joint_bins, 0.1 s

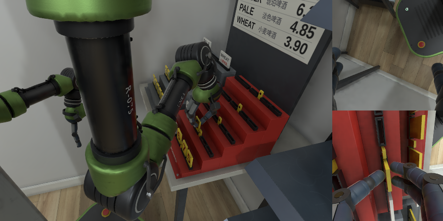R joints -7 -11 125 -24 -91 -137, 404 -213 111, -10 8 -99, -74 66 13, 8, tips 0 -13 145, 12 12 147, -12 12 146. L joints 3 -29 114 2 -110 -40, 240 164 -27, 14 -44 -89, -83 43 -35, 126, tips 0 75 145, 12 -74 147, -12 -74 147. Torso joints 669. Base. Camera -69 -391 549, 65 43 -62, 55 -83 1

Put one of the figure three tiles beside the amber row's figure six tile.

128 128 128 128 128 128 19 128 127 128 128 128 128 128 128 128 128 128 128 128 128 128 255 128 128 128 128 128 128 128 128 128 128 128 128 128
